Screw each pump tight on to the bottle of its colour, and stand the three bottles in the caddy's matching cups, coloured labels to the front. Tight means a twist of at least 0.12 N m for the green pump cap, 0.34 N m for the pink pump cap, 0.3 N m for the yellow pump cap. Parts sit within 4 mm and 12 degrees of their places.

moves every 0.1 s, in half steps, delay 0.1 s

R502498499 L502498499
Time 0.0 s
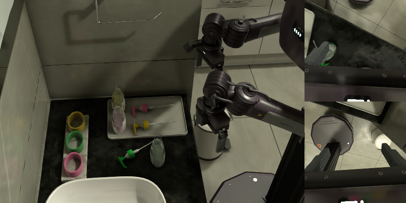C547 R553753518500600500456500590110e636704542 L547747444500600500544500410110e630720422

hold
L496492498498504504500
L484480499495510511500
L474466498490518517500
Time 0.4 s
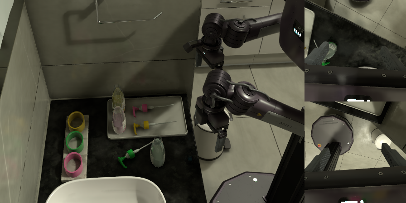C547 R552753518500600500456500590110e635705542 L546746444498600499542500409110e630720421

L466456500486524522500e474494462
L461446503482530527500e466492451
L457436505480536531500e462488446
L460430509474542533500e456482440
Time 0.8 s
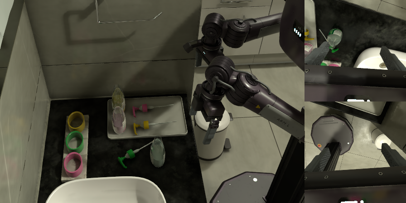C547 R552753518500600500456500590110e635705542 L537736444479597490523495403110e624718414

R504498499 L463428514470548533500e454474434
L470428516465552534500e452466428
L479432515462554533500e452458424
L489442515460554530500e453450423
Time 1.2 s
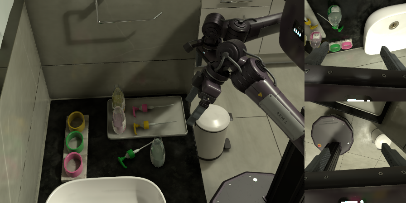C547 R553753518500600500456500590110e636704542 L529720448450584481490472404110e614713399

L496452512455554526500e457442425
L505462507453554523500e460434425
L512474499452550519500e469430427
L518484490451546514500e476428434
